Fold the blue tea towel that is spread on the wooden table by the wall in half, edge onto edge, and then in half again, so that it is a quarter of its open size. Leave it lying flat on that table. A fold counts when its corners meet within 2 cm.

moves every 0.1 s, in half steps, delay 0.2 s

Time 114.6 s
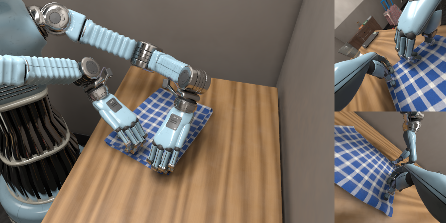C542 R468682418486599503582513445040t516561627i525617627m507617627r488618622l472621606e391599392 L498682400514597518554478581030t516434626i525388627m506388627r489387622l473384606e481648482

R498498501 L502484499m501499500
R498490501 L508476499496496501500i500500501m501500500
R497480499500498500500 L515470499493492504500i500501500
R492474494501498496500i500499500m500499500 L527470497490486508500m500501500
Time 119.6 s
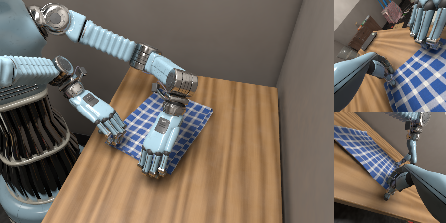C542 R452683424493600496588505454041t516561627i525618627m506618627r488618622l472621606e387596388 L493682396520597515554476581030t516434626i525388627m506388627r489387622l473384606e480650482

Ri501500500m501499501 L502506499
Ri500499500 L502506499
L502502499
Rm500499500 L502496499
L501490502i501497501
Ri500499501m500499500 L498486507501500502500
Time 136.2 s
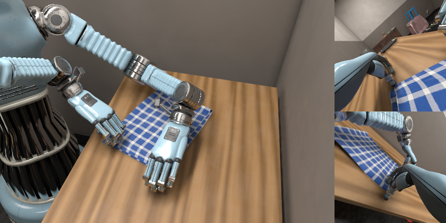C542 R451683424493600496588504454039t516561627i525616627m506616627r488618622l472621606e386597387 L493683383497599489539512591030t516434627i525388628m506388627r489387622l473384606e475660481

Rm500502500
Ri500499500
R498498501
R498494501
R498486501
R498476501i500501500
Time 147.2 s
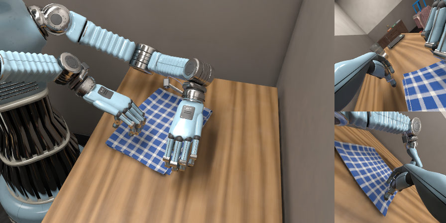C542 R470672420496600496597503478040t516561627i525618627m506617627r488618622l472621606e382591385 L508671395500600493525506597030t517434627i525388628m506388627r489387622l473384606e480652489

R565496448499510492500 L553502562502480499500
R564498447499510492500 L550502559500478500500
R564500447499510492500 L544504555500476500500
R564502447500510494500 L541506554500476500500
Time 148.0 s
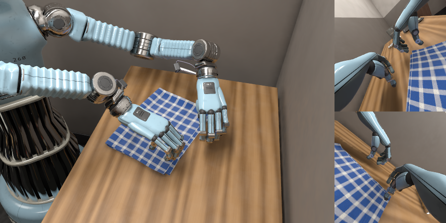C542 R499672396504600496593495464040t516561627i525618627m506617627r488618622l472621606e392603392 L529672420502600493490507599030t517434627i525388628m506388627r489387622l473384606e477653509

R548516462499506490500 L518512534496484499500
R537518473497504491500 L510512528496492499500
R521520488 L502510518
R506516500497498497500e501526504 L496508508500504500500
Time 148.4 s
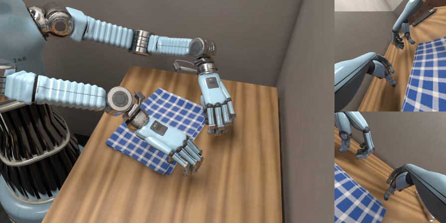C542 R510676387509599495591490459040t516561627i525618627m506617627r488618622l472621606e398613400 L533675428504599490478511597030t517434627i525388628m506388627r489387622l473384606e474655516

R501510502
hold
L498500501
R499500503
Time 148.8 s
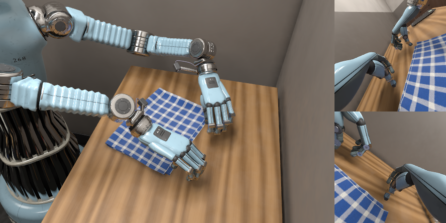C542 R511678387510599494591488461040t516561627i525618627m506617627r488618622l472621606e398617400 L533676428504599490480511597030t517434627i525388628m506388627r489387622l473384606e473655517

hold
hold
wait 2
R498496501
hold
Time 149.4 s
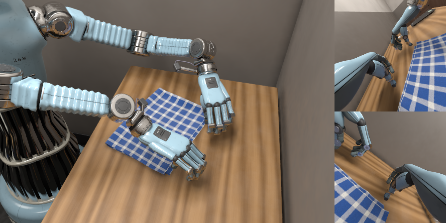C542 R511678388510599493591488461040t516561627i525618627m506617627r488618622l472621606e398617400 L533676428504599490480511597030t517434627i525388628m506388627r489387622l473384606e473655517

hold
hold
R498502501 L493502504497500499500
R496508501 L486506513
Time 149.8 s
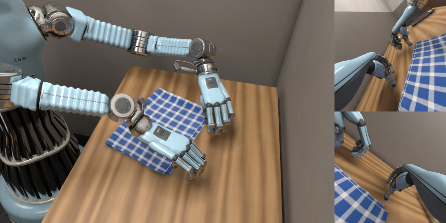C542 R511677388510599493591488461040t516561627i525618627m506617627r488618622l472621606e398617400 L533676428504599490480511597030t517434627i525388628m506388627r489387622l473384606e473655517

R492514503 L479514520
R492516503 L477518520
R494516502 L482520515
R496516501 L490520508
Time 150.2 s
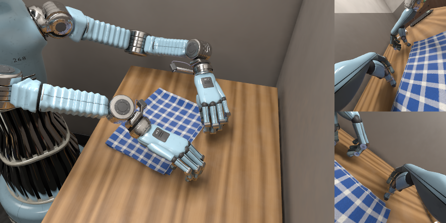C542 R509681388510599494591488461040t516561627i525618627m506617627r488618622l472621606e398618399 L529680433504599489480512597030t517434627i525388628m506388627r489387622l473384606e469658521

R498514501 L495514504
R498510501 L498510501
R498506501e497512499
L500504500t499500500
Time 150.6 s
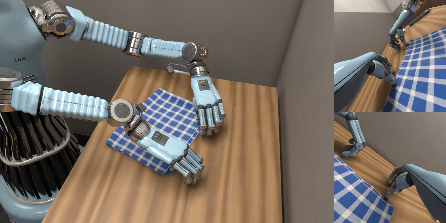C542 R509683388510599494591488461040t516561627i525618627m506617627r488618622l472621606e398619400 L528682433504599489480512597030t517434626i525388628m506388627r489387622l473384606e468660523

L501504504
Rt501499500 L504502505
L507502508
L508502510t500501500
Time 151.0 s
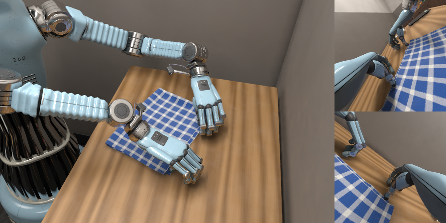C542 R509683388510599494591488461039t516562627i525618627m506617627r488618622l472621606e397620399 L528683434504599489480512597029t516433626i525388628m506388627r489387622l473384606e468660522

Rt500498500 L508502512
L509502514t500502500
R500504500 L508502512
L508502510
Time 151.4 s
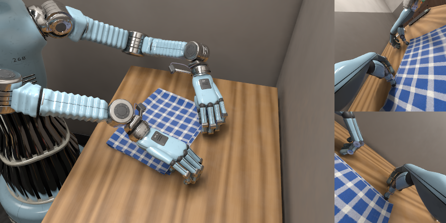C542 R509683388510599494591488461039t516561627i525618627m506617627r488618622l472621606e397620399 L530683436504599489480512597029t517433626i525388628m506388627r489387622l473384606e468659523

Rt500498500 L505502509t499502500
L504502507
L504502505t499503500
Rt500498500
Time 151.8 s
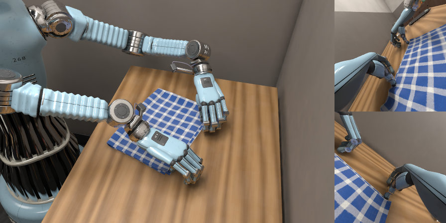C542 R509683388510599494591488461040t516561627i525618627m506617627r488618622l472621606e397620399 L531683438504599489480512597029t516433626i525388628m506388627r489387622l473384606e468659523

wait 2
R499500498
R501494497
R505486496t500498500e499504498
R506478494e499504498 L498500501t499503501
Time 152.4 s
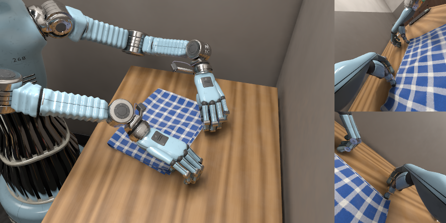C542 R509683388510599494591488461040t516561627i525618627m506617627r488618622l472621606e398620399 L531683438504599489480512597029t516434626i525388628m506388627r489387622l473384606e468659523

R503474490t499500500 L499496498
R499468490t500501500 L499490498
R492470488 L501480497503502501500
R484474484 L505472496506506500500
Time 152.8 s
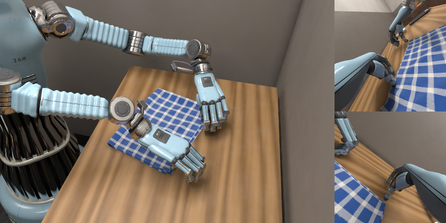C542 R510678387510599493591488461041t516560627i525618627m506617627r488618622l472621606e397619398 L531682438504599489480512597031t516436627i525388628m506388627r489387622l473384606e468659523

R479480482 L512468498509510501500t500498499
R477486482 L516470503509512501500t501498499
R481490487 L516476505506510500500
R484494491 L512484504504508501500
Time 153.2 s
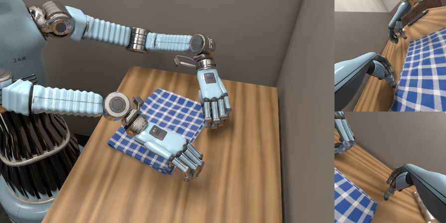C542 R507673383510599493591488461040t516561627i525618627m506617627r488618622l472621606e393615392 L533676438503600494485506599032t516436627i525388628m506388627r489387622l473384606e474652520

R492498494500500500500 L507492502
R497500499
hold
L498498501
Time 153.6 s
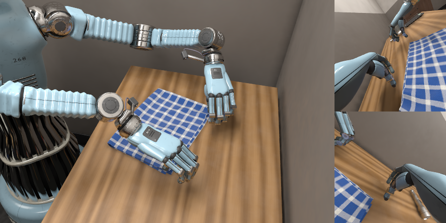C542 R504672381510599493591488460040t516561627i525618627m506617627r488618622l472621606e391614390 L536674438502600496490504599030t516434626i525388628m506388627r489387622l473384606e476649517

R497498499 L499498503
R492498494 L503498509
R483498489 L508498516
R471498478500498500500 L517496530
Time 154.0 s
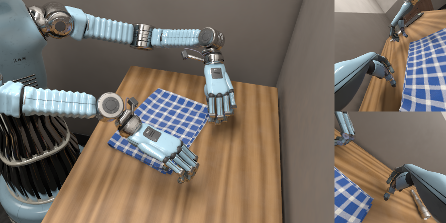C542 R504672381510599493591488461040t516561627i525618627m506617627r488618622l472621606e391613389 L536674439502600496490504599030t516434626i525388628m506388627r489387622l473384606e476649518

R460498469501496502500 L524496547497498499500
R449496460501496504500 L531498561496496499500
R442496454501496504500 L536500570
R442496452503494501500 L538502569497496499500
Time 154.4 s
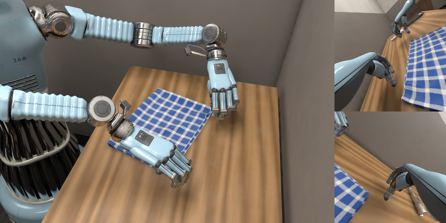C542 R497671376510599494592489462040t516561627i525618627m506617627r488618622l472621606e383611381 L540673447502600495489505599030t516434626i525388628m506388627r489387622l473384606e475648520

R443498456503494501500 L535502564497496499500
R451496462501496502500 L529504555
R463498470501498504500 L524504545500498500500
R475500481 L517502530500498500500
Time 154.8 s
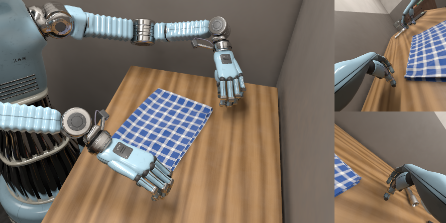C542 R485671366509599495593490466040t516561627i525618627m506617627r488618622l472621606e371608372 L548674462503600492487508599030t516434626i525388628m506388627r489387622l473384606e477644520

R483498489 L510500518499498498500
R492498494 L503500509
hold
R500498500500498500500
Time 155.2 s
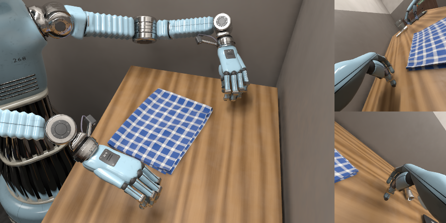C542 R480671362508600495594491466040t516561627i525618627m506617627r488618622l472621606e368607370 L552675468503600491486509599030t516434626i525388628m506388627r489387622l473384606e477643520

hold
hold
R493492498 L499492498503498501500
R486484496 L497482499
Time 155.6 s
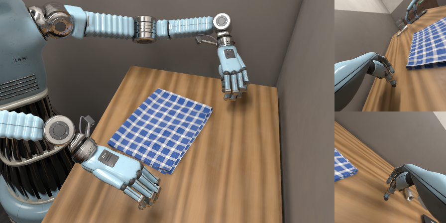C542 R480670362508600496594491467040t516561627i525618627m506617627r488618622l472621606e368607370 L552675468503600491486509599030t516434626i525388628m506388627r489387622l473384606e477643520

R477472493501498502500 L496468499503496501500
R466462488501496504500 L494456502504494501500
R455452486504494505500 L492442501507492502500
R446444483504492505500 L487434500510492503500
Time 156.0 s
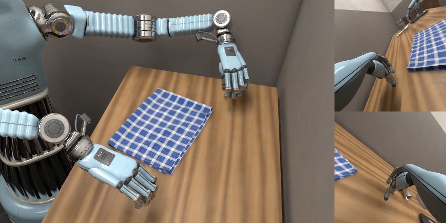C542 R476666361507600496594492468040t516561627i525618627m506617627r488618622l472621606e363602369 L551670468502600494483507598030t516434626i525388628m506388627r489387622l473384606e477640522

R441446482504492505500 L484436501510492503500
R443456481503492508500 L482446502508490504500
R451466485502494506500 L484458503507492502500e494474521
R460474488503496503500 L486468503507494502500
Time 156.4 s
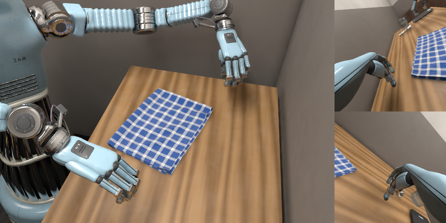C542 R464655357503600498596496473040t516561627i525618627m506617627r488618622l472621606e351593366 L548656468501600501477500597030t516434626i525388628m506388627r489387622l473384606e477634526

R471482491503496503500 L488478502503496503500
R483490493 L492488501501498502500
R492496496 L496496501
hold
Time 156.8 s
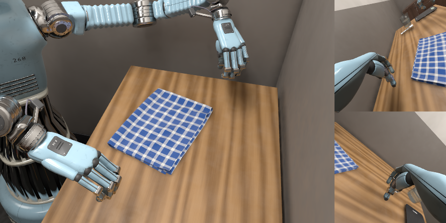C542 R456650354501600500597499477040t516561627i525618627m506617627r488618622l472621606e345591365 L545650469499600504472495596030t516434626i525388628m506388627r489387622l473384606e476631529

R498500501
hold
hold
hold
hold
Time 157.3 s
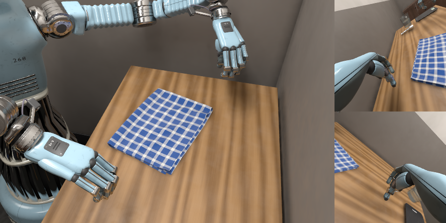C542 R456650354500600500597500476040t516561627i525618627m506617627r488618622l472621606e345591365 L545650469498600504472495596030t516434626i525388628m506388627r489387622l473384606e476631529

L500498500502498499500
hold
L498498501500500500500
hold
L500500500
hold
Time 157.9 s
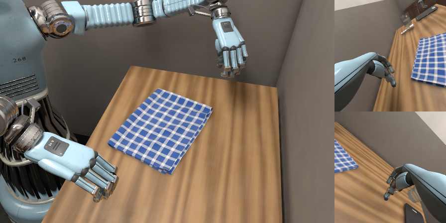C542 R456650354500600500597500476040t516561627i525618627m506617627r488618622l472621606e345591365 L545650469498600505472495596030t516434626i525388628m506388627r489387622l473384606e476630529

hold
hold
hold
hold
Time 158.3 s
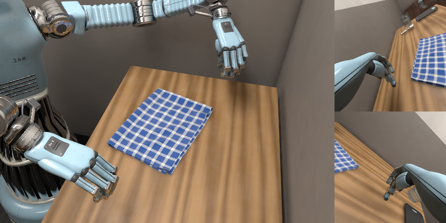C542 R456650354500600500597500476040t516561627i525618627m506617627r488618622l472621606e345591365 L545650469498600505472495596030t516434626i525388628m506388627r489387622l473384606e476630529

hold
hold
hold
hold
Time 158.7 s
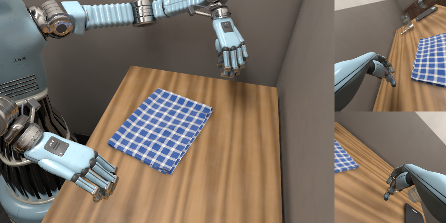C542 R456650354500600500597500476040t516561627i525618627m506617627r488618622l472621606e345591365 L545650469498600505472495596030t516434626i525388628m506388627r489387622l473384606e476630529

done
